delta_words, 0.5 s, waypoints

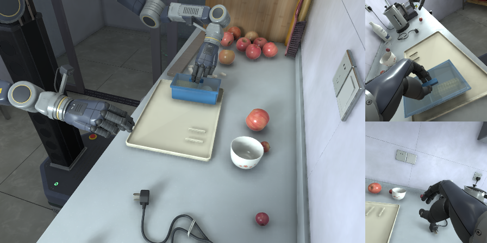R -135 452 488, 70 70 11, 66 -58 -47, 20, tips 15 30 124, 23 64 125, 6 64 125, -10 40 66, -22 39 59. L 68 534 860, -18 98 3, 23 1 97, 9, tips 14 -35 124, 23 -59 125, 6 -59 125, -10 -42 56, -22 -42 51. Base. Camera 624, 2 66 75, 100 -3 0

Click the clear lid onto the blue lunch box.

R right 0t500500500i500500500m500500500r500500500l500500500 L left 1 down 2 close 9t501499500i500500499m500500500r500499500l500500500 B500500500
